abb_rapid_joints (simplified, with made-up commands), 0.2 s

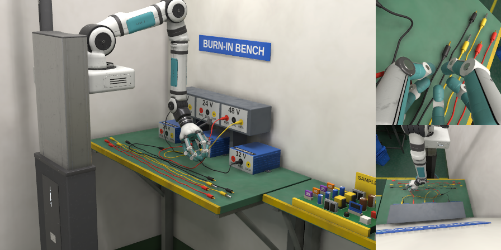R joints 5 66 115 84 -40 109, 427 -196 80, -1 -64 -76, -95 25 -20, 26, tips 0 -21 146, 20 -7 147, 12 17 147, -12 17 147, -20 -7 147. Torso joints 902. Base. Camera -895 -1759 752, 60 75 -25, 78 -62 1
MoveAbsJ [5.4,65.8,115.2,84.4,-40.2,109.5], v10, fine, tool0;
g_MoveTo 26.0;
Set_thumb [0.0,-21.1,146.2];
Set_index [20.0,-6.6,146.5];
Set_middle [12.2,17.0,146.6];
Set_ring [-12.3,16.9,146.8];
Set_little [-20.4,-6.5,147.0];
Set_torso [901.8];
Set_base [0.0,0.0,0.0];

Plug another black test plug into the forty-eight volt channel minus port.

MoveAbsJ [7.0,66.4,114.3,82.9,-40.4,109.2], v80, fine, tool0;
g_MoveTo 25.9;
Set_thumb [0.0,-20.7,146.0];
Set_index [19.2,-6.3,146.4];
Set_middle [12.2,17.2,146.6];
Set_ring [-12.3,16.6,146.6];
Set_little [-21.1,-6.6,146.7];
Set_base [0.1,0.0,0.0];
